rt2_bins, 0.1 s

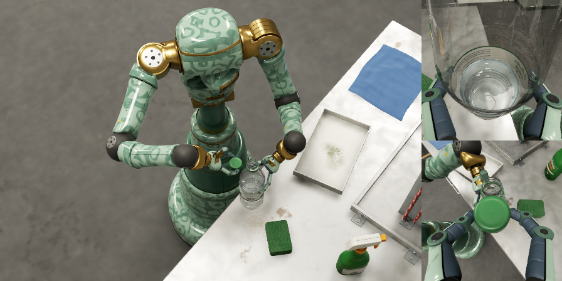R 383 -10 1230, -2 77 -64, 100 2 0, 31, tips 0 -21 96, 0 21 96. L 381 46 1084, 33 -82 -47, -93 -37 0, 68, tips 0 39 97, 0 -40 97. Camera 1142 -181 2766, -48 7 -87, 22 97 -4

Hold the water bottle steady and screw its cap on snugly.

0 128 137 127 128 128 128 205 128 128 128 128 128 128 128 128 128 128 128 128 94 128 128 128 128 128 128
